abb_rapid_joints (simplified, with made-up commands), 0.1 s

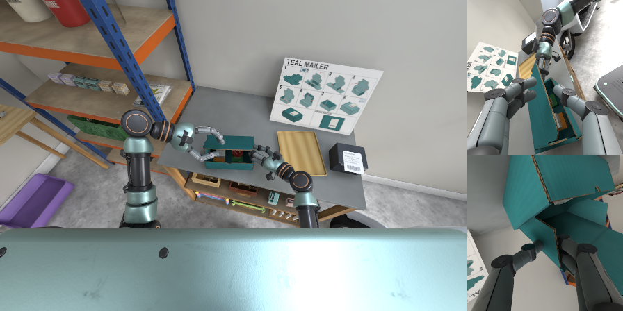R joints -20 -3 114 61 -44 -138, 485 -82 117, 76 61 -24, -52 79 33, 4, tips 0 -11 145, 12 9 145, -12 11 146. L joints 8 5 122 67 -107 -5, 413 55 232, 3 -84 -54, -76 33 -56, 27, tips 0 23 145, 12 -21 147, -12 -22 146. Torso joints 703. Base. Head 0 60. Camera 119 0 687, 50 0 -87, 0 -100 0
T_ROB_R: MoveAbsJ [-19.9,-3.4,114.2,61.4,-43.8,-138.5], v10, fine, tool0;
T_ROB_R: g_MoveTo 3.8;
T_ROB_R: Set_thumb [0.0,-10.8,144.6];
T_ROB_R: Set_index [11.5,8.9,144.8];
T_ROB_R: Set_middle [-11.5,11.3,146.0];
T_ROB_L: MoveAbsJ [7.8,4.6,122.4,66.7,-106.6,-4.6], v10, fine, tool0;
T_ROB_L: g_MoveTo 26.8;
T_ROB_L: Set_thumb [0.0,22.5,145.2];
T_ROB_L: Set_index [11.5,-21.1,146.8];
T_ROB_L: Set_middle [-11.5,-21.5,146.2];
Set_torso [702.6];
Set_base [0.0,0.0,0.0];
Set_head [0.1,60.0];

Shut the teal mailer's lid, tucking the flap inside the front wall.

T_ROB_R: MoveAbsJ [-19.8,-3.4,114.0,61.6,-43.8,-138.7], v20, fine, tool0;
T_ROB_R: g_MoveTo 0.0;
T_ROB_R: Set_thumb [0.0,-10.7,144.9];
T_ROB_R: Set_index [11.5,5.5,143.5];
T_ROB_R: Set_middle [-11.5,6.3,143.7];
T_ROB_L: MoveAbsJ [6.6,-0.4,121.5,61.4,-108.0,-7.9], v300, fine, tool0;
T_ROB_L: Set_index [11.5,-21.0,146.7];
T_ROB_L: Set_middle [-11.5,-21.4,146.3];
Set_base [-0.2,0.1,0.0];
